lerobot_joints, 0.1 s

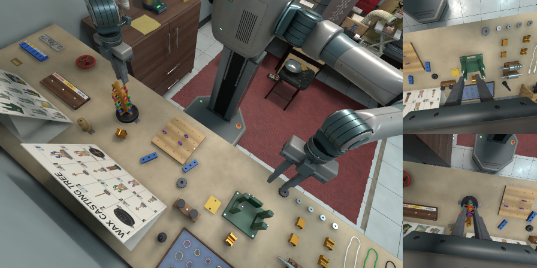R joints 102 45 -96 110 -84 88 -116, 591 -231 1074, 3 0 -100, 0 100 0, 21. L joints 107 70 -96 108 -91 86 -143, 605 454 1120, 26 0 -97, 0 100 0, 35. Torso joints 759. Base. Camera 906 287 1696, -44 -18 -88, -58 81 12
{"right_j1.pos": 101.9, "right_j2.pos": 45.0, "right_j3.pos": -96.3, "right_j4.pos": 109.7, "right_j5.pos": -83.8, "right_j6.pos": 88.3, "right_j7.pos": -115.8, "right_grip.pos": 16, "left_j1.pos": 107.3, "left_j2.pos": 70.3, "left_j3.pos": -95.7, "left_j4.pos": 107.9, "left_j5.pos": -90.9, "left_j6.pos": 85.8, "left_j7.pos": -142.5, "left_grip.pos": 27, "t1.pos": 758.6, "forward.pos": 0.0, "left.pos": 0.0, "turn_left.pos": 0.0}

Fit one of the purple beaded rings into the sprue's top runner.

{"right_j1.pos": 101.6, "right_j2.pos": 45.0, "right_j3.pos": -96.4, "right_j4.pos": 109.7, "right_j5.pos": -84.1, "right_j6.pos": 88.1, "right_j7.pos": -115.7, "right_grip.pos": 0, "left_j1.pos": 107.3, "left_j2.pos": 70.3, "left_j3.pos": -95.7, "left_j4.pos": 107.8, "left_j5.pos": -90.9, "left_j6.pos": 85.8, "left_j7.pos": -142.6, "left_grip.pos": 27, "t1.pos": 758.6, "forward.pos": 0.0, "left.pos": -0.1, "turn_left.pos": 0.0}
